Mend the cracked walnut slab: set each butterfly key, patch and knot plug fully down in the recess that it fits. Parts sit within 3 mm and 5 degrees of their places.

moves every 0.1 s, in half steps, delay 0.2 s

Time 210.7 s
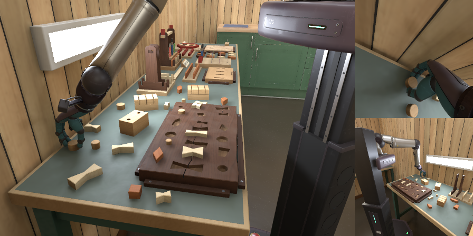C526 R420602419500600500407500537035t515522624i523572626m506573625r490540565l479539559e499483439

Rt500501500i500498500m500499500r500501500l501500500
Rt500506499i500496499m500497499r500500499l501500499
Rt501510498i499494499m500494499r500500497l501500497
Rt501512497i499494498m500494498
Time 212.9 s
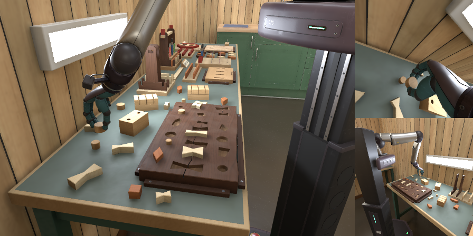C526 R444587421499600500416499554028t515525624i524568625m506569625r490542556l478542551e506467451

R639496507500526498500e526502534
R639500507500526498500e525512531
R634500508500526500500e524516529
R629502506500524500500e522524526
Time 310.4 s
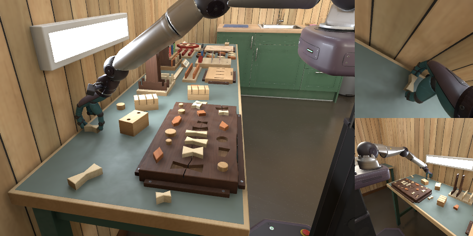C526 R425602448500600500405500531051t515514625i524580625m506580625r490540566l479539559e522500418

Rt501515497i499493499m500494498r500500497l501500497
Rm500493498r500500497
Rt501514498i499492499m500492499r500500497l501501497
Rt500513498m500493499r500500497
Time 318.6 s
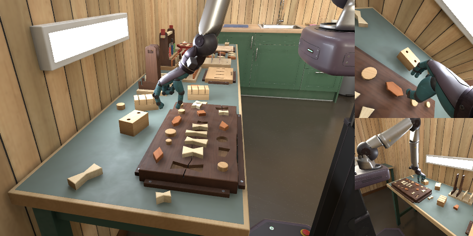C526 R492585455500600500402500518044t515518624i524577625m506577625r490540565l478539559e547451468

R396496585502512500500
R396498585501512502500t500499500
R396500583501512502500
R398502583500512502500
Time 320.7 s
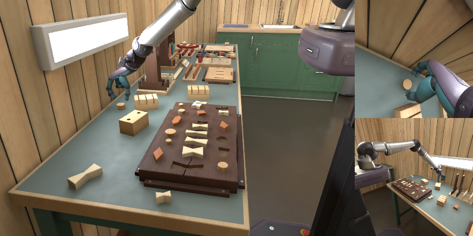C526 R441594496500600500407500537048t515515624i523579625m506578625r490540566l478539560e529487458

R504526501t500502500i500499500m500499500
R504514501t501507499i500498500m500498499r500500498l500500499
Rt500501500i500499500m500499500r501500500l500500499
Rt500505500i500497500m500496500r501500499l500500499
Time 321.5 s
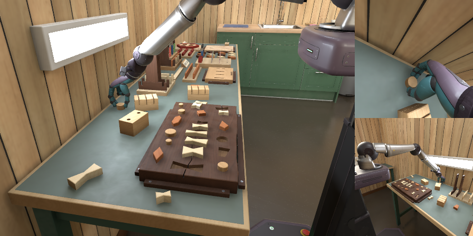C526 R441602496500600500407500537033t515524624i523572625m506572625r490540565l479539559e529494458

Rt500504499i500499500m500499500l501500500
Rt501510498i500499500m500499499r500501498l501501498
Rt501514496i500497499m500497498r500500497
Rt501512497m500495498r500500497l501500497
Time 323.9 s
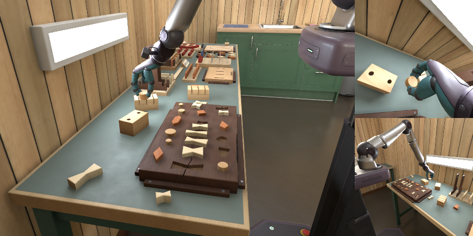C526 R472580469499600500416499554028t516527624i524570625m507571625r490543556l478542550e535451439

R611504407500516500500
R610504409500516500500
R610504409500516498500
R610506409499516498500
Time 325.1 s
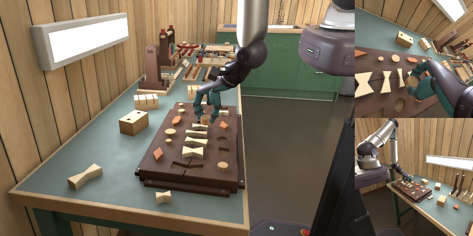C526 R525583423499600500435499576028t516527624i524570625m507571625r490543556l478542550e539445406

R525522484
R512516495
hold
hold
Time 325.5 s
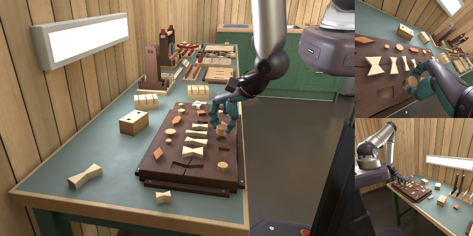C526 R534587415500600501438499578028t516527624i524570625m507571625r490543556l478542550e538450399

hold
hold
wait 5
R501498502
hold
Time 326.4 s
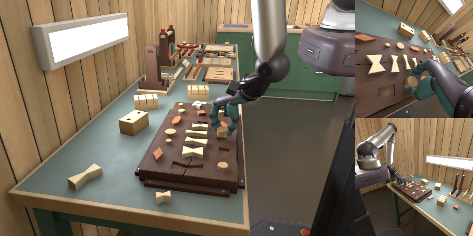C526 R534588415500600501438500578028t516527624i524570625m507571625r490543556l478542550e537451399

hold
R503506505500500502500
R503514505499500504500
R503520505
R501520504
R501516502
R501512502
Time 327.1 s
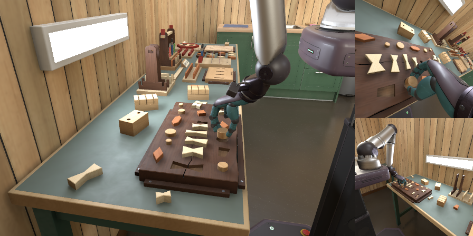C526 R534590415499600500438499578028t516527624i524570625m507571625r490543556l478542550e536453399

R501508502
R501506502
R502504500
hold
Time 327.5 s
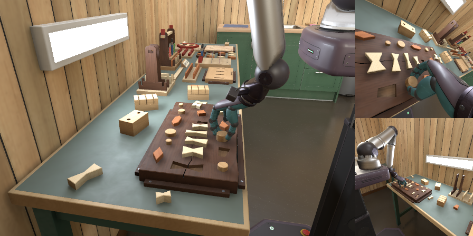C526 R534593416498600500438499578028t516527624i524570625m507570625r490543556l478542550e535456398

hold
hold
R501502502
R501504502
R501506502
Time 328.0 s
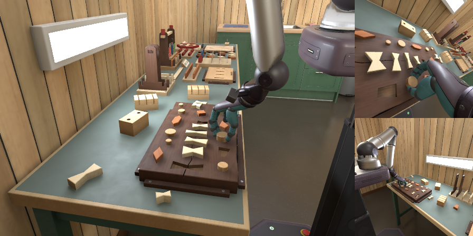C526 R534593416498600500438499578028t516527624i524570625m507570625r490543556l478542550e534457398

Rt501508499i499495499m500496499
Rt500503500i500498500m500499500
Rt500499500i500501500m500501500
Rt500497500i500504500m500503500
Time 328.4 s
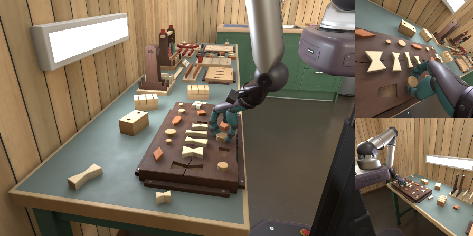C526 R534594416498600500438499578028t515527624i524570625m507570625r490543556l478542550e534458398

Rt500496500i500505500m500505500
hold
Rt500497500m500501500
hold
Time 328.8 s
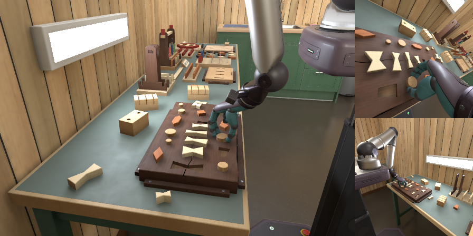C526 R534594416498600500438499578035t515524624i524574625m507574625r490543556l478542550e534458398

Rt500498500
hold
Rt501495500i500501500m500501500r500499502l500499501
R501498502t500494500m500502500r500498504l500499503
R501496504t500494500i500501500r500497505l501498506
R500482508500504500500t500498500i500501500r500499506l500499504
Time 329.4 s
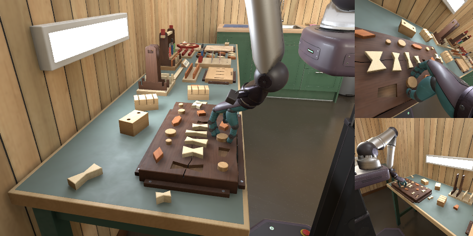C526 R534594416498600500438499578041t516519624i524576625m507575625r490543557l478541551e534458398

R499468518500508500500t500505500i500495500m500495500r500499507l501499506
R498460541500518500500m500495500
R495460569500528500500t500505500i500495500m500495500
R492468595500538500500t500504500i500496500m500496500
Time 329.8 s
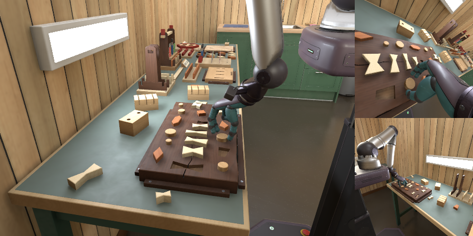C526 R534591417499600500440499580041t515518624i524574626m507574625r490540565l479539558e535456399

R490478611500542500500t500504500
R492486620500544500500
R490492626500546500500t500502500i500498500m500498500r500500499
R489496629500546500500i499500500m500499500
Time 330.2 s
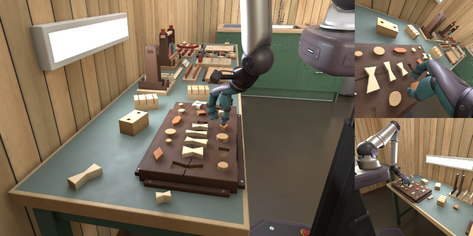C526 R532586432499600500457499590031t516523624i524569625m507569625r490540566l479539560e536449408

R489498631500546500500t500503500i500498500m500498500l500500499
R488500633500546500500t499501500i500501500m500501500l500499500
R488500633500544500500
R488502633500544500500i500501500r500500501
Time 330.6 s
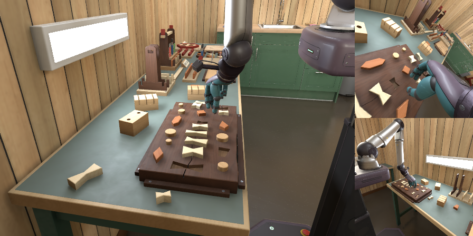C526 R530586453499600500482499598027t516526624i524567626m507567625r490540566l479539559e536447420

R488504633500544500500
R488506633500544500500l500501500
R489508631498544500500
R490510626498542500500
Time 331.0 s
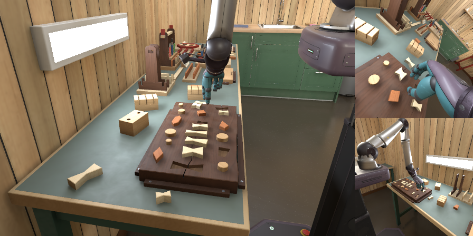C526 R528587475499600500508500600028t515526624i524569626m507569625r490540566l479538560e536448433

R491514615500538500500
R494520589500528500500
R496524563500520500500
R499522535
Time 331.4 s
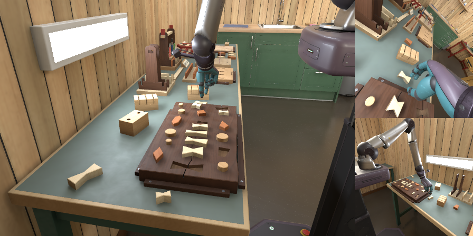C526 R526589495500600500531500595028t515526624i524568626m507569625r490540566l479539560e537451449

R500518515
hold
hold
R502500500
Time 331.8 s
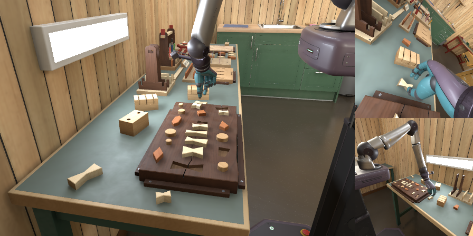C526 R525592501500600500537501593028t515526624i524568626m507569625r490540566l479539560e538456456

R502500500
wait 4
R502498499
hold
hold
R502514499
R502528499i500499500
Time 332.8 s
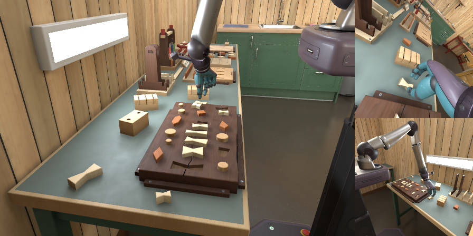C526 R525593501500600500537500593028t515526624i524568626m507569625r490540566l479539560e537457456

R502540499t501505499i500497499m500498499r500500499l500500499
R502542499t500504500i500495500m500496500l500499500
R500534500m500496500
R502526499t500498500i500501500m500501500
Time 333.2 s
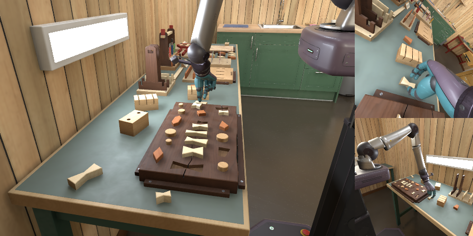C526 R525597501500600500537500593024t515528624i524566625m507568625r490540566l478539559e536460457

R502514500t500505499i500498499m500498499l501501499
Rt500499500i500499500m500501500r500500501l501501500
Rt500505499i500496500m500497500r500500499l500500499
Rt500502501m500497501r500500501l500500501
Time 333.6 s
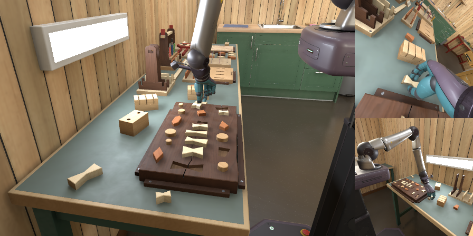C526 R525601501500600500537500593019t515531624i524564625m507565624r490540566l479539559e534465457

Ri500496500m500496501
Rt500502501m500496501r500500501
Rt500501500i500499500m500499500
Rt501508498i499496499m500496498r500500498l500500498
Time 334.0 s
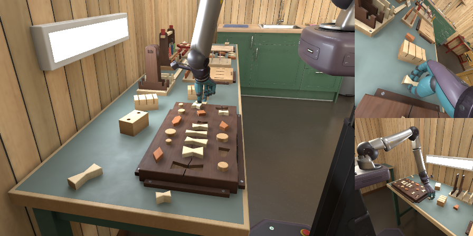C526 R525601501500600500537500593013t515533624i524560625m507562626r490540566l479539560e534465457

Rt501514495i499494498m499494497r500500497
Rt501515495i499493498m499493497r500500497l501500497
Ri499493497m499493497r500500497
Ri499492497r500500497l501501497
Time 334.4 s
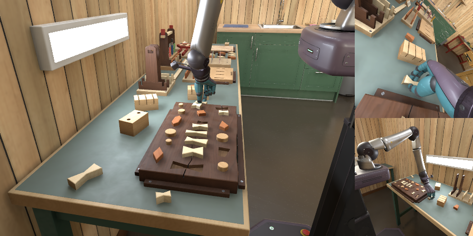C526 R525601501500600500537500593009t515535624i523559625m506560625r490540564l479539558e534465457

Rr500500497
Ri499493498r500500497l500500498
Rr500500497l500500498
hold
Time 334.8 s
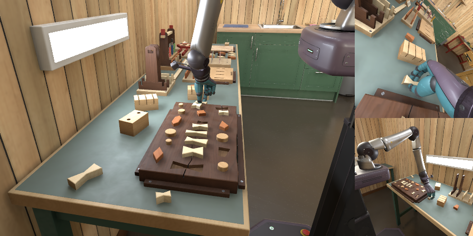C526 R525601501500600500537500593009t515535624i524558625m506560625r490540561l479540555e534465457

R502492499r500501498l500501498
R502478499
R506456493500498500500
R509436488500494500500t501512496m500494498r499501499l500501499e518440478
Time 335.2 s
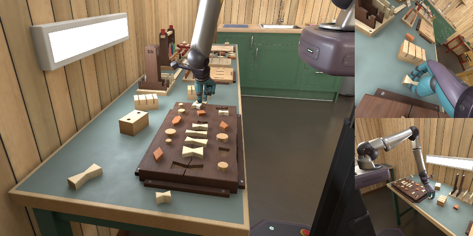C526 R525601501500600500537500593009t515535624i524558625m506560625r491540558l479541552e534465457

R522428471500486500500e517430459
R536432449500476500500e513430435
R552446427500468500500i499494498r500501499l500500499e505442417
R562464411500462500500e497458406
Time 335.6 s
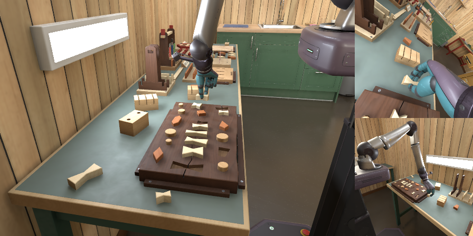C526 R527591498500600500532500595009t515535624i524558625m506560625r490541557l478542552e536456454

R566480405500462500500t501511497m500495498r500502499e495474422
R565492407500464500500
R555502421500470500500
R540508440500476500500t500510497
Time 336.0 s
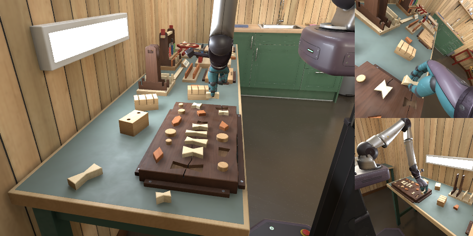C526 R536585484500600500512500599009t515535624i524558625m506560625r490543556l478542551e537448440

R526512463i499495498
R513514481498492500500t500509497m499496498
R508512494
hold
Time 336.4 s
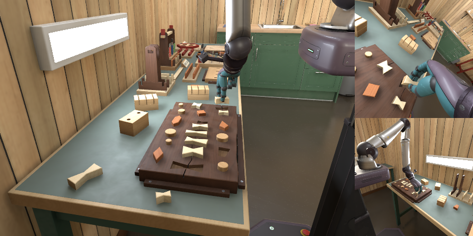C526 R543587475500600500500500600009t515535624i524558625m507560625r490543556l478542551e536448437

Rt501510497
Rt501511496m500495498
Rt501512496i499494498
hold
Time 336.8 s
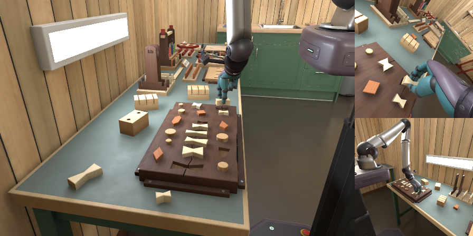C526 R543588474500600500499500600009t515535624i524558625m506560625r490543556l478542551e535450438

Rt501513496i499493498m500494498
hold
hold
Rt501512496
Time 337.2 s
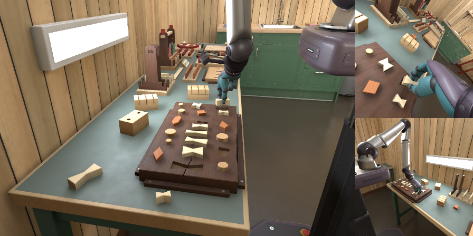C526 R543588474500600500499500600009t515535624i524558625m507560625r490543556l478542551e535450438

hold
Rt501511497i499495498m499495498
Rt501510497
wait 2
R503508503502504500500
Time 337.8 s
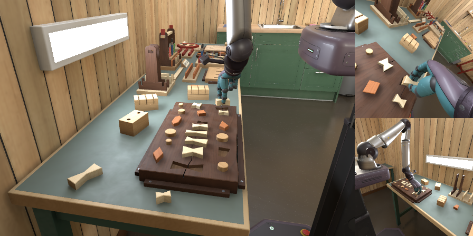C526 R543588474500600500499500600009t515535624i524558625m506560625r490543556l478542551e535450438

R503516503502508500500
R503520503
R504520501
R502516500
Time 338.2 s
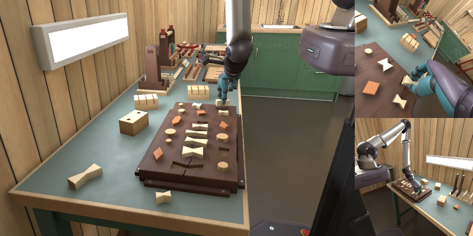C526 R543589474500600500500500600009t515535624i524558625m506560625r490543556l478542551e534451438

R502512500
R502508500
R502506500
R502506500
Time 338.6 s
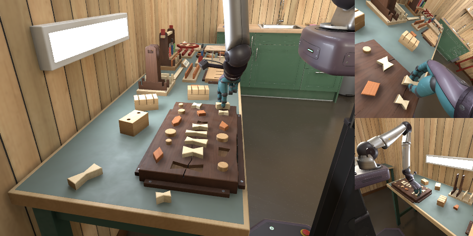C526 R543592474500600500502500600009t515535624i524558625m506560625r490543556l478542551e533454438

R502504500
hold
hold
R502502500
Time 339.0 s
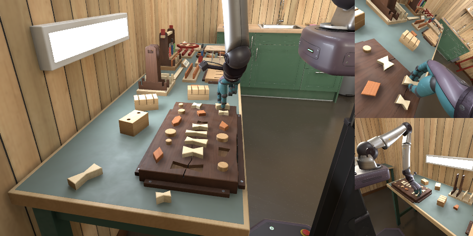C526 R543593475500600500502500600009t515535624i524558625m506560625r490543556l478542551e532455439

R502504500
R502506500
Rt501508498i499496499m500496499
Rt500503499i500499499m500499499
Rt500499500i500501500m500501500
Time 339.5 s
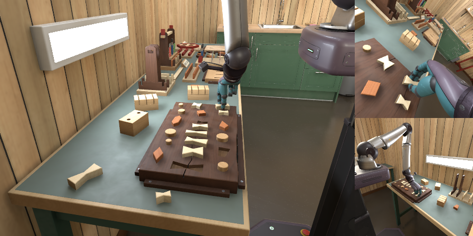C526 R543594475500600500502500600009t515535624i524558625m506560625r490543556l478542551e532456439

Rt500497500i500503500m500503500
Rt500495500i500505500m500505500
Rt500494500i500505500m500505500r500498504l500499504
Rt500496500m500503500l500499503
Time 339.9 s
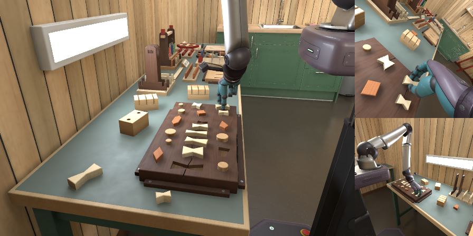C526 R543594475500600500502500600013t514533624i524560625m506562625r490543556l478542551e532457439

Rr500498507l501498505
Rt501499500i500502500m500501500r500500504l500500503
Rr500500504l500501503
R501496502l500500502
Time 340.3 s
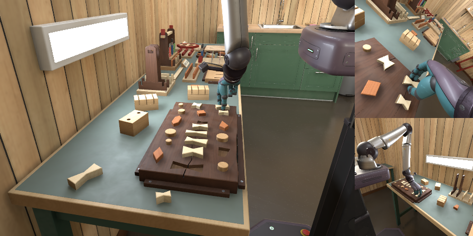C526 R543594475500600500502500600023t514528624i524565625m506566625r490541560l478540554e532457439

R499484510t500499500r500500502
R496470524500502498500t500493500i500507500m500506500
R487464557501502494500t500491500i500509500m500508500r500499501l501500501
R478466587500504492500t500493500r500499501
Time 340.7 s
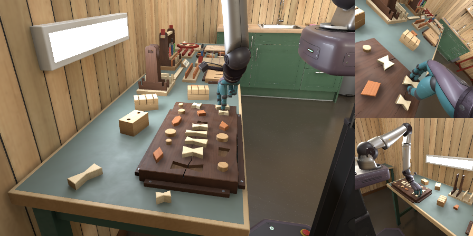C526 R543594475500600500502500600025t515527624i524566625m506567625r490541564l478540558e532456439

R470474616499504489500l500500501
R467480630499504489500l500499501e503504519
R465484636499504487500e501514535
R464488639499504487500e513514569
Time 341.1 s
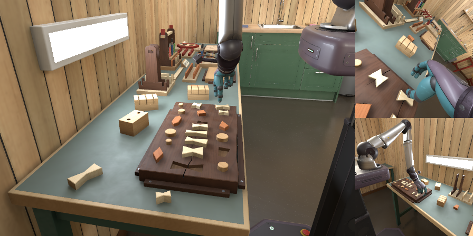C526 R540588487504600501504499600041t515519624i524575625m506575625r490540566l479540559e535451439

R464490639499504487500e529510603
R466494640499504489500e544512627
R468494639499502489500e550518628
R467496638499502489500
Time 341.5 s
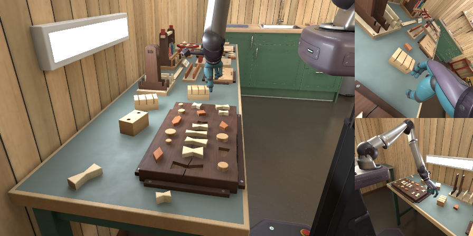C526 R534586509511599500507500600042t515519624i524575625m506575625r490540566l479539559e536453449

R467498638499502489500
R467502638499504489500
R468508632499504489500
R471516623501504490500
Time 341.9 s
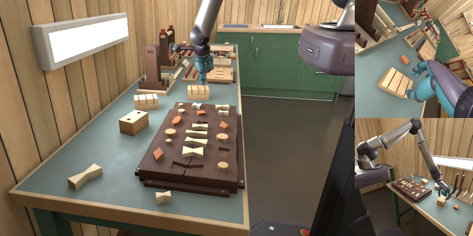C526 R529586532517598498508500600042t515519624i524575625m506575625r490540566l479539559e545457470

R476526593
R484534562501500496500
R492530531
R499522512
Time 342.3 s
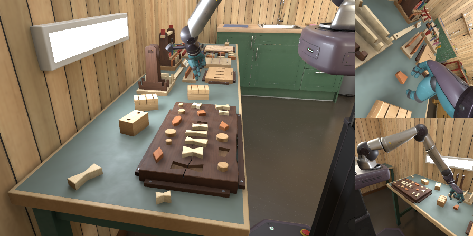C526 R524588553523597497511500599042t515519624i524575625m506575625r490540566l479539559e551470484

Re492516498
R500504498
hold
hold
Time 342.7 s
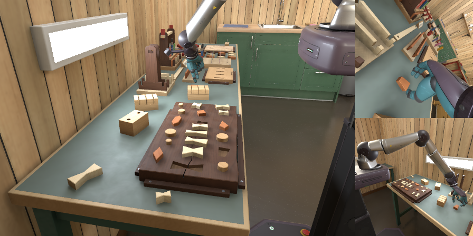C526 R523593557524597497511500599042t515519624i524575625m506575625r490540566l479539559e551476486

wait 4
R501498496
hold
hold
hold
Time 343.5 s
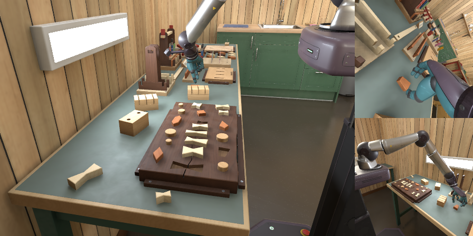C526 R522593556524597497510500599042t515519624i524575625m506575625r490540566l479539559e550476486

R502512499
R502526499
R503540497t500505499i500498500m500497499
R500542498t500505500i500496500m500495499
R500534498m500496500
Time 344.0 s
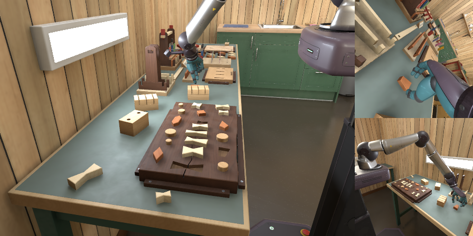C526 R522595556524597497510500599042t515519624i524575625m506575625r490540566l479539559e550478486

R500526498t500498500i500501500m500501500
Rt500504500i500498500m500498500r500500499l500500499
Rt500501500m500499500r500500501l501500500
Rt500504500i500498500m500498500r500500499
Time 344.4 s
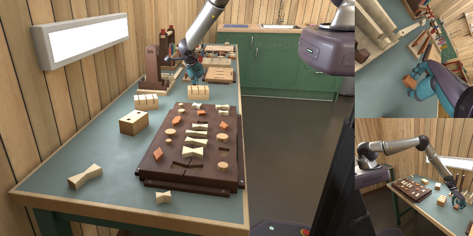C526 R522601556524597497510500599034t515523624i524572625m506571625r490540566l479539559e549483486

Rt500503500i500497500m500496500r500500501l500500501
Ri500496500
Rt500503500m500496500
Ri500496500
